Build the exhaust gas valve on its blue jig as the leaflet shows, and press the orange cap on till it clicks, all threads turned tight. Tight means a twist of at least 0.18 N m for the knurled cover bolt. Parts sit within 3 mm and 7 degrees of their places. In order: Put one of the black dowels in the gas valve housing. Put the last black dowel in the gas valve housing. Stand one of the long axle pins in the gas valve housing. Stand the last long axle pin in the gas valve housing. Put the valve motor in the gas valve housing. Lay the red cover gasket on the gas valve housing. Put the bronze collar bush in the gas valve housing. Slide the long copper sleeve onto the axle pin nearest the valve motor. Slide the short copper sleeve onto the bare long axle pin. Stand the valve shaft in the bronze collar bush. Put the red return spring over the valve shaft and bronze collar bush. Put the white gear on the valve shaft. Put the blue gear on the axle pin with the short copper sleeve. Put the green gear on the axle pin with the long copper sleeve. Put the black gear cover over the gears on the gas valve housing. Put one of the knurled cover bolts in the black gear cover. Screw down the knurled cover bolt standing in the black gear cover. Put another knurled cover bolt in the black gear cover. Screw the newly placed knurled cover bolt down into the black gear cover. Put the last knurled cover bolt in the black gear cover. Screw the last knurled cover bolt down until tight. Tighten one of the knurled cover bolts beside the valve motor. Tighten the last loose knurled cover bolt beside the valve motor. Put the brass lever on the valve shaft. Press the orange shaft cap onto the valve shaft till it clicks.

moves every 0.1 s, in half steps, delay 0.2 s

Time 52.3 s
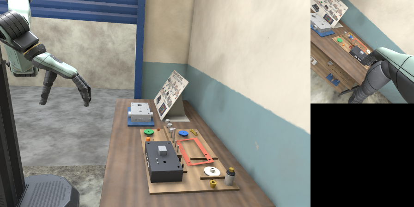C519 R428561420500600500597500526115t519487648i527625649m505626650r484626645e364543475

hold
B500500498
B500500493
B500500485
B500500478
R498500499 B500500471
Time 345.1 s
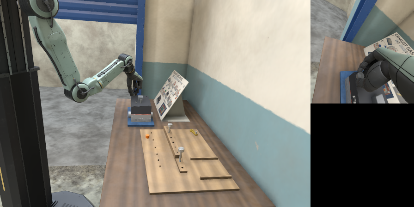C519 R471601591500600500555500584016t519538648i530572649m508572650r487549571e408577504

R499500502498572499500
R499500502498572499500r500502499
R499500502498574499500
R499500502498578499500
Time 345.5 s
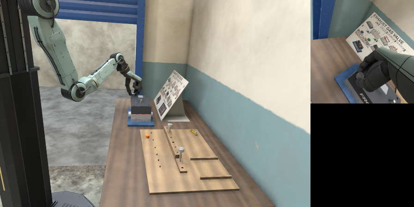C519 R471601591500600500590500543015t519537648i531572650m508572650r487550568e403578506

R499500502498582499500
R499500502497586501500
R499500502497582501500
R499500502498550499500
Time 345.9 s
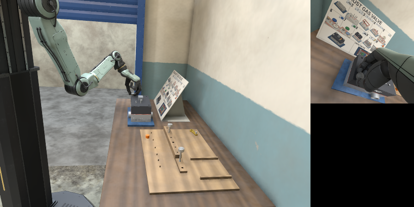C519 R470601591500600501599500484015t519537648i531572650m508572650r487552568e404574517

hold
R500498500499502502500
hold
Rt502511497i499495498m500494497
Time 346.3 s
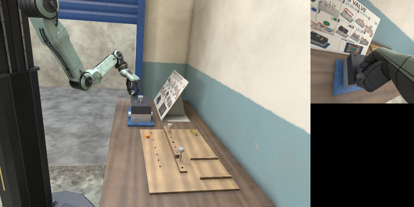C519 R470601591501600500589499455015t519537648i531572650m508572650r487552568e407569526

Rt501504499i500498499m500498499
R499500502500498500500t500499500i500501500m500501500
R499500502500494500500
R500500500500486500500t500499500i500501500m500501500
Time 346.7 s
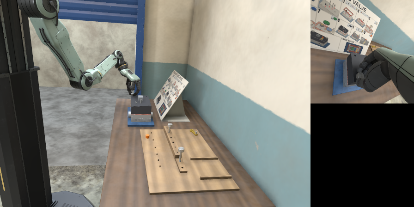C519 R470601591500600500589500455017t519537648i531572650m508572650r487552568e407569526

R500500500500460500500t500499500i500501500m500501500
R500500500500432500500t500497500i500503500m500503500
R499500497500420500500t500495500i500506500m500507500r500499503
R499500497502420501500i500506500m500508499r500499506
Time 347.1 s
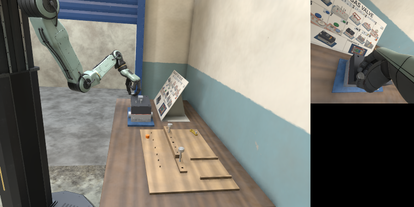C519 R471601591500600499597500476020t519535648i531574650m508575650r487552568e406571523

R500500500502420501500t500499500m500504500r500499506
R500500500500424500500r500499506
R501500498502426501500r500498505
R501500498502428501500r500498504
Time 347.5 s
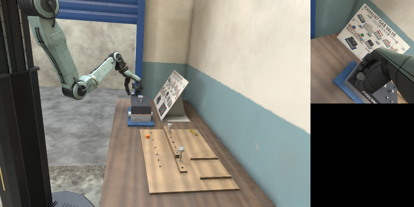C519 R470601591500600499593500536031t519531648i531580650m508582650r487551574e403576510

R501502498502430501500r500499503
R501500498502430501500
R501500498502430501500
R502500501502430501500
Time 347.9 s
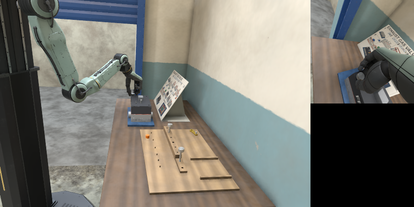C519 R470601591500600499561501579030t519531648i531581650m508581650r487548579e405578504

R500500500501428503500
R501500498501426503500
R501500498499422502500
R501500498499418502500
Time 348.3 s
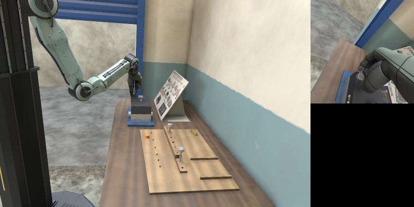C519 R470601591501600500511500599030t519531648i531581650m508581650r487549580e413576505

R502500501499416502500
R502500501499414502500
R501498498499438502500
R499498497499474502500
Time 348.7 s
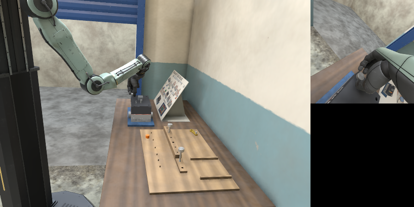C519 R470601591501600500451501587030t519531648i531581650m508581650r487549580e425569512

hold
R498498499499500502500
hold
Rm500499500
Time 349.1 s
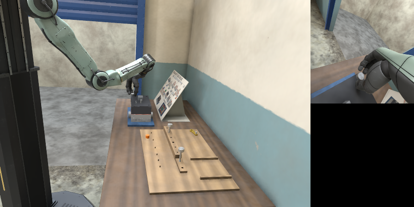C519 R470601591501600500434500576030t519531648i531581650m508581650r487549580e431564517

Rt500503500i500496500m500496500
R501500498500502500500t500504500i500495500m500495500
Ri500495500m500495500
Rt500503500i500495500m500495500
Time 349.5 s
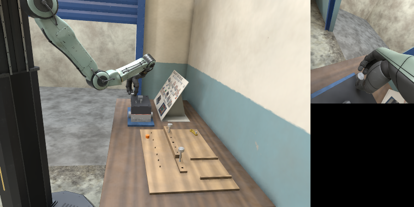C519 R470601591500600500435500576027t519533648i531579650m508579650r487549580e431564517

R500500500500502500500t500503500i500495500m500495500
Rt500503500i500495500m500495500
R500500500500502500500t500501500i499499500m500499499
R500500500500506500500t501508498i499497499m500497498r500500498
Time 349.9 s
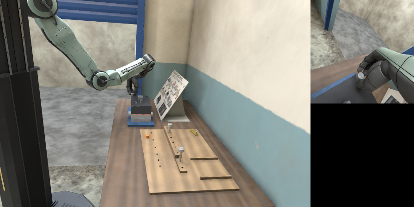C519 R471601591500600500436500577018t519536649i531573650m508573650r487549580e431564517

R500502500500530500500t502514496i498494498m500494497r500500496
R500502500500564500500t502516495i499493497m499493497
R498500499500582500500t502516495i499491497m499492497r500500496
R498500499500584500500r500500497
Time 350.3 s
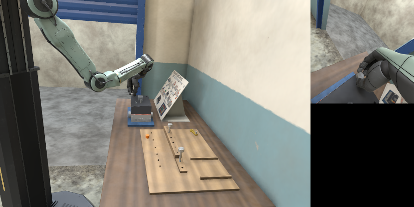C519 R471601591500600500450500586016t519537648i531572650m508572650r487549577e429566515

R499500502501582498500t502515496r500500497
R499500502501580498500r500501497
R498500499501576498500
R499500502501574498500r500501497
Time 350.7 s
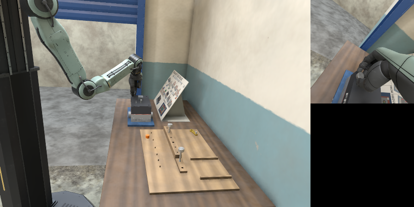C519 R471601591500600499510501600015t519537648i532572650m508571649r487549573e416574507

R499500502500572500500
R499500502500570500500r500501497
R499500502499570497500
R499500502499572497500
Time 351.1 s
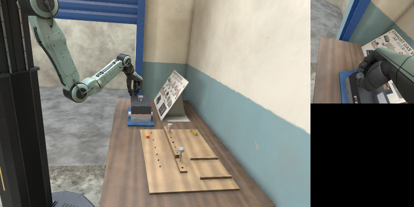C519 R471601591499600500561501579015t518537648i532571650m508571649r487550569e407578504

R499500502498572499500
R499500502500574500500
R499500502500576500500
R499500502498578499500
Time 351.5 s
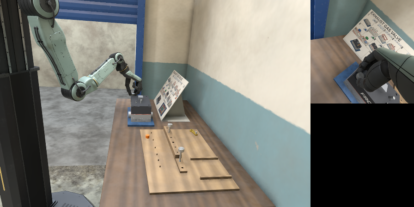C519 R471601591500600500593500536015t518537648i532571650m508571650r487551568e403577507

R499500502498582499500
R499500502498584499500
R500500500497570501500t504516495i498492497r499501500
R500500500497536501500
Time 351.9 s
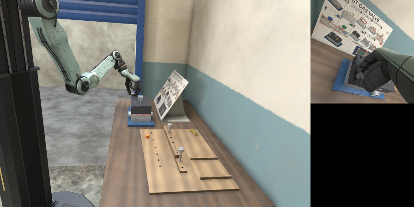C519 R470601591500600501597500477015t518537648i532571650m508571650r487551568e404573518

hold
hold
R502500501500498500500t502513497i498493498m500495498
Rt501505499i499497499m500498499
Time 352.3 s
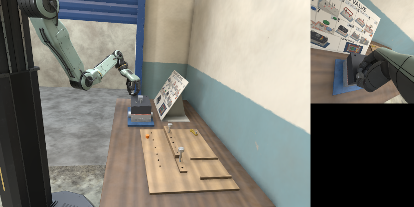C519 R470601591500600500589500454015t519537648i532572650m508571649r486552568e407569526

R500500500500496500500t499500500i501500500m500501500
R500500500500486500500t500499500i500501500
R500500500500458500500m500501500
R500500500500430500500t500499500i500501500m500501500
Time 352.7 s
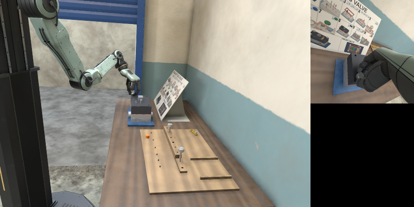C519 R470601591500600500590500457018t519536648i532573650m507572650r486552568e407569526

R500500500500420500500t500498500i500503500m500503500
R500500500502420501500t500495500i500507500m500507500r500499503
R500500500502420501500m500507500r501498507
R501500498502424501500t501498500r501497508
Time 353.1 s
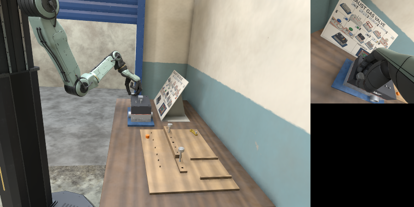C519 R470601591500600499600500507022t519534648i532575650m507575650r486552568e404574516

R501500498503428499500i499501500m501501500r500498507
R501500498503428499500t500501500r500499505
R499500497502428501500
R500500500502430501500
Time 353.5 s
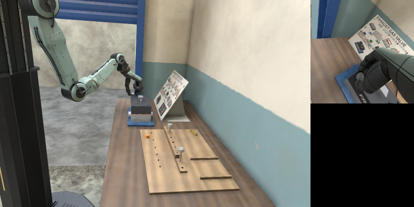C519 R470601591500600499580500560031t519531648i531580650m508581650r486548577e404578506

R502500501502430501500r500500501
R502500501501428503500
R501500498499426502500
R501498498501426503500
